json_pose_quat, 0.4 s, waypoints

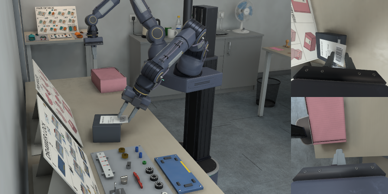R 443 -296 142, 3 20 -98, 99 -17 0, 0. L 642 477 85, 44 -23 -87, -77 40 -50, 33. Base. Camera 1228 1613 659, -48 -80 -35, -86 51 1
{"right": {"position": [0.443, -0.296, 0.142], "rotation": [0.067, -0.762, -0.640, -0.078], "gripper": 0.000}, "left": {"position": [0.642, 0.477, 0.085], "rotation": [0.132, -0.501, 0.826, -0.222], "gripper": 0.033}, "base": [0.000, 0.000, 0.000]}

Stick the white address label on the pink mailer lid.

{"left": {"position": [0.646, 0.475, 0.099], "gripper": 0.032}}
